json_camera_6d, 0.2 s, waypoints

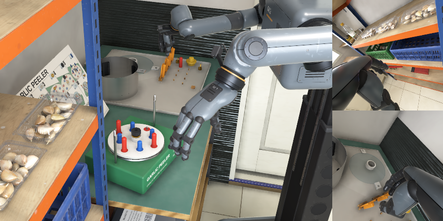R -2 -257 1899, -4 84 55, -38 -52 77, 23, tips 17 27 123, 25 67 125, 6 67 124, -13 40 67. L 68 59 970, -3 84 55, 81 -30 50, 96, tips 17 13 122, 29 -106 123, 6 -107 125, -18 -107 121. Base. Camera 958, 3 -84 -54
{"right": {"position": [-0.002, -0.257, 1.899], "rotation": [-0.925, 0.179, -0.336, -0.379, -0.518, 0.767], "gripper": 0.023, "thumb": [0.017, 0.027, 0.123], "index": [0.025, 0.067, 0.125], "middle": [0.006, 0.067, 0.124], "ring": [-0.013, 0.040, 0.067]}, "left": {"position": [0.068, 0.059, 0.970], "rotation": [-0.585, -0.458, 0.670, 0.811, -0.300, 0.503], "gripper": 0.096, "thumb": [0.017, 0.013, 0.122], "index": [0.029, -0.106, 0.123], "middle": [0.006, -0.107, 0.125], "ring": [-0.018, -0.107, 0.121]}, "base": [0.000, 0.000, 0.000]}

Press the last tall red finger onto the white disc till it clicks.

{"right": {"position": [0.050, -0.281, 1.996], "rotation": [-0.994, 0.026, -0.107, -0.104, -0.544, 0.832], "gripper": 0.024, "thumb": [0.017, 0.026, 0.123], "index": [0.025, 0.067, 0.125], "middle": [0.006, 0.067, 0.124], "ring": [-0.013, 0.040, 0.066]}, "left": {"position": [0.068, 0.060, 0.970], "rotation": [-0.584, -0.457, 0.671, 0.811, -0.300, 0.502], "gripper": 0.096, "thumb": [0.017, 0.013, 0.122], "index": [0.029, -0.106, 0.123], "middle": [0.006, -0.107, 0.125], "ring": [-0.018, -0.107, 0.121]}, "base": [0.000, 0.000, 0.000]}
